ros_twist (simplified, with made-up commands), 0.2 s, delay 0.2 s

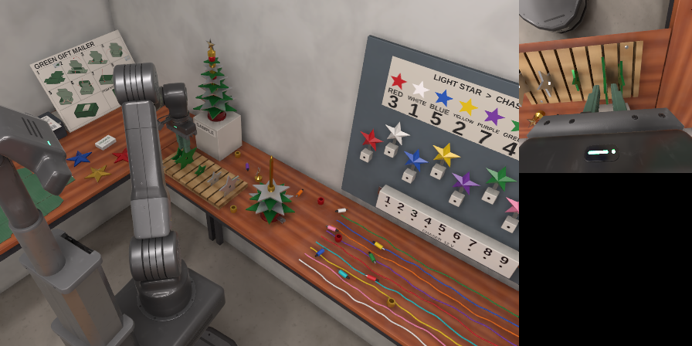R 529 307 106, 0 0 -100, 15 99 0, 20. Base. Camera -365 -581 1112, 62 39 -68, 53 -85 0

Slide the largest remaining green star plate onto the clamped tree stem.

twist: {linear: {x: 0.001, y: -0.001, z: -0.012}, angular: {x: 0.00, y: 0.00, z: 0.00}}
gripper: {position: 0.020}
cmd_vel: {linear: {x: 0.000, y: 0.000}, angular: {z: 0.00}}
